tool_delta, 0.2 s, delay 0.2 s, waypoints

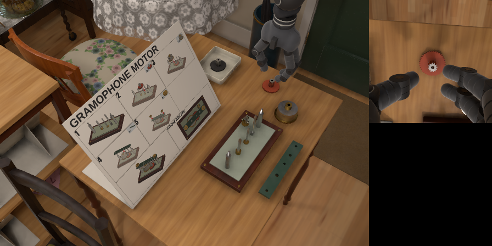R 240 800 769, 0 100 0, 80 0 -60, 33, tips 0 -28 177, 15 27 178, -15 27 178. Base. Camera 882, -3 81 58, 100 4 0

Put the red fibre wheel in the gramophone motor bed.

R503500514500500501493t500507498i500496499m500495499 B500500500
